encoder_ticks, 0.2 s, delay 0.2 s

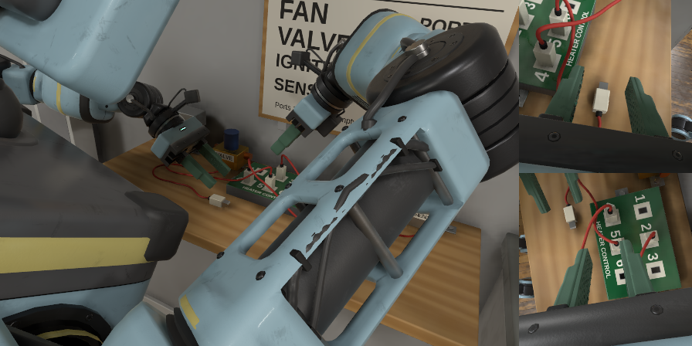R joints 149 10 -123 65 -19 65 110, 583 20 137, -13 56 -82, 97 22 0, 30. L joints 121 59 -93 118 -68 35 -28, 500 112 64, 23 -79 -57, -96 -27 0, 44. Torso joints 364. Base. Camera 63 -359 433, 67 56 -49, 66 -75 5
3745,2167,648,2791,1830,2788,3298,30,3424,2724,987,3390,1269,2448,1734,44,364,0,0,2048

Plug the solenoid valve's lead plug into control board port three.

3744,2166,648,2790,1830,2789,3298,30,3408,2724,981,3393,1256,2434,1729,33,364,0,0,2048
